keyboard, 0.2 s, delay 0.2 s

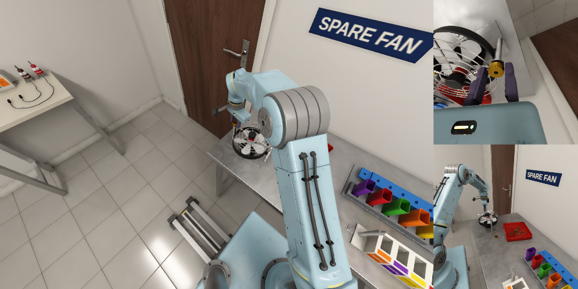R 77 530 494, -1 100 0, -60 0 80, 32. Camera 661, 0 83 56, 100 0 0

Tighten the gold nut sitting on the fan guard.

> a1 s7 q26
